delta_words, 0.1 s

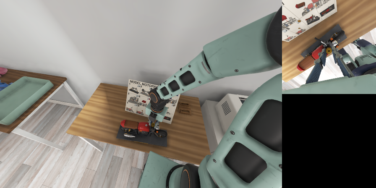R 77 588 262, 0 100 -1, 85 0 -52, 23. Base. Camera 802, 0 76 65, 100 0 0

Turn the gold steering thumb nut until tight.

R right 2 away 1 cw 28 close 6 B500500500
